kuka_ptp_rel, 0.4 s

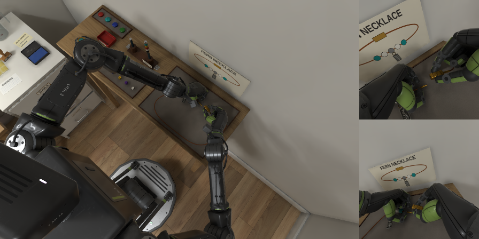R joints 32 36 -42 106 29 -39 85, 560 -68 951, 25 79 -56, 96 -25 8, 2, tips 16 34 125, 16 57 125, 6 45 63, -10 43 56, -22 42 51. L joints 99 15 -125 84 62 -32 89, 578 -11 904, -5 -26 -96, -99 16 1, 6, tips 17 -32 106, 18 -62 107, 6 -44 74, -10 -40 66, -21 -39 60. Torso joints 443. Base. Camera 244 -186 1795, 23 20 -95, 65 -76 -1

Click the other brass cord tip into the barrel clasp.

R: PTP_REL {A1 0.06, A2 -0.04, A3 -0.05, A4 -0.18, A5 0.07, A6 0.08, A7 -0.07}
R: GRIP(0.0)
L: PTP_REL {A1 -2.41, A2 0.70, A3 2.39, A4 -0.98, A5 -0.56, A6 -0.90, A7 -2.83}
L: GRIP(5.7)
